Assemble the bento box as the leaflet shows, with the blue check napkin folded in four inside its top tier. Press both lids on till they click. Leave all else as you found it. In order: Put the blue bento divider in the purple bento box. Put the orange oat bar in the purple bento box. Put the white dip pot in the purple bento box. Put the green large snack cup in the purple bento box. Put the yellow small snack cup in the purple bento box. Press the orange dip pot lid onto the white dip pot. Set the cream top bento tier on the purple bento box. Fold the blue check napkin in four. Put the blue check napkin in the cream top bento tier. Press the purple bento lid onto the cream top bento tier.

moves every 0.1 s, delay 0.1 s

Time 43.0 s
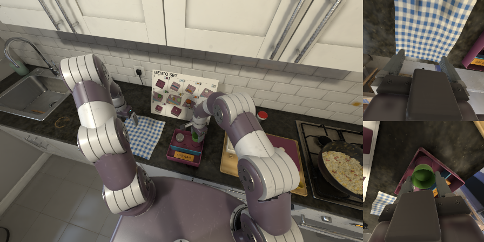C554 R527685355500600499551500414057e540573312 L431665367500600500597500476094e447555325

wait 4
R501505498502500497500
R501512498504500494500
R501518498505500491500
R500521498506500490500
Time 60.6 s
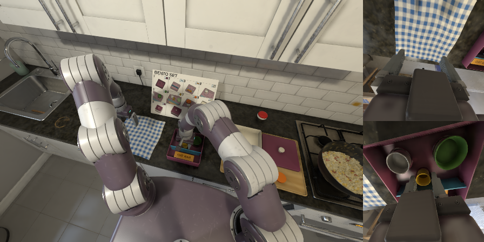C554 R511699347500600500597500475040e528583313 L431665367500600500597500476094e447555325

R519476492500497500500
R537482485500495499500
R548490482500494499500
R552496480500494500500
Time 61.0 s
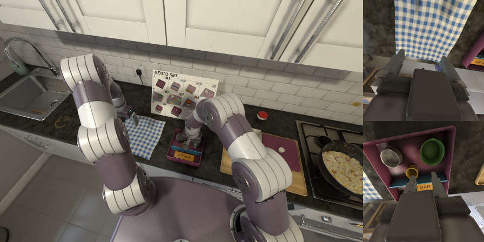C554 R522690344500600501598500480040e533573310 L432665367500600500597500476094e447555325

R554499479499494500500
R554499480499494499525
R554499480500494499500
R554500479500494499500
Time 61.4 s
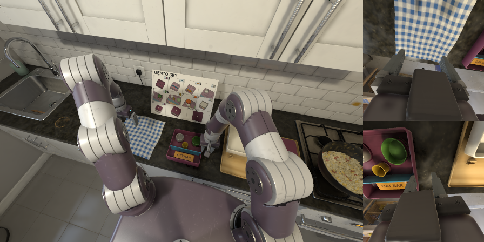C554 R544690336500600500599500488040e547568309 L431665367500600500597500476094e447555325

R555500478500494499500
R555500479500494499500
R556500479499494499500
R555499480500494499500
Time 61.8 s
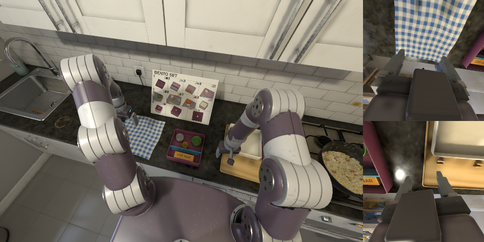C554 R566690327500600500600500497065e563565308 L431665367500600500597500476094e447555325

R555500479500494499500
R556500479500494499500
R555499478499494499500
R555499478499494498500
